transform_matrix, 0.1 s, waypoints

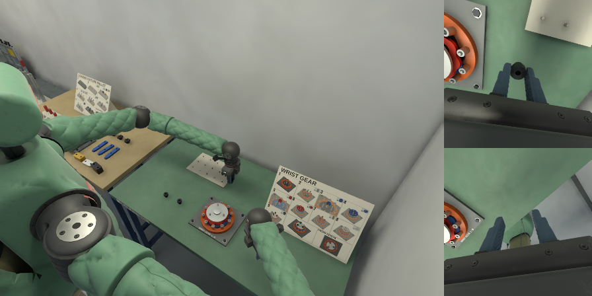R 529 -398 182, 0 0 -100, -33 -94 0, 48. L 760 -33 116, 0 0 -100, 98 22 0, 25. Base. Camera 122 -678 1159, 50 55 -67, 73 -69 -3
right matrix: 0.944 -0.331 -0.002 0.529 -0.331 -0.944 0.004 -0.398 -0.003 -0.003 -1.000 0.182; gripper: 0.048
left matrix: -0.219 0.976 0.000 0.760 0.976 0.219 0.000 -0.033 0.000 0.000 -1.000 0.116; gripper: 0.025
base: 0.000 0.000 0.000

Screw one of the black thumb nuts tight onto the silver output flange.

right matrix: 0.948 -0.318 0.003 0.529 -0.318 -0.948 -0.001 -0.399 0.003 0.000 -1.000 0.182
left matrix: -0.549 0.836 -0.001 0.737 0.836 0.549 0.001 -0.049 0.002 -0.001 -1.000 0.123; gripper: 0.000
